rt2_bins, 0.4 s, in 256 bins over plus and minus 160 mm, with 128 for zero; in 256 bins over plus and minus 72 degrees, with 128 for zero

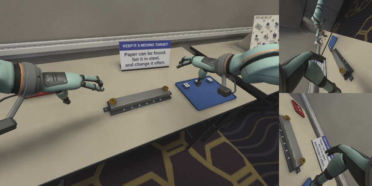R 553 -307 968, 42 -6 -90, 81 48 34, 81, tips 13 -11 103, 20 89 104, 6 89 105. L 507 61 967, 39 -18 -90, -19 94 -27, 81, tips 13 11 103, 20 -89 104, 5 -89 105. Base. Head -14 27. Camera 243 -22 1219, 68 -21 -70, -23 -97 7

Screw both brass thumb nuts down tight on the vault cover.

1 128 128 128 128 128 128 0 128 128 128 128 128 128 128 128 128 128 128 128 128 128 128 0 128 128 128 128 128 128 128 128 128 128 128 128 128 128
